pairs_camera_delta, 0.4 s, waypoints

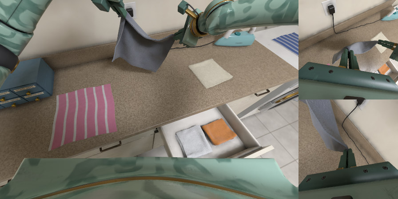R 120 -276 520, -37 -22 90, 29 -95 -12, 3. L -96 -303 414, 26 -7 96, 91 35 -22, 6. Base. Head 0 58. Camera 1461, 0 -53 -85

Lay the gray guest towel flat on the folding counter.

R: position x=+11 y=-41 z=-3 rotation rx=-7.5 ry=+15.1 rz=-20.3 grip=-3 | L: position x=-13 y=+10 z=+65 rotation rx=-2.1 ry=+2.7 rz=+6.9 grip=+1 | base forward=+0 left=+0 turn_left=+0.0
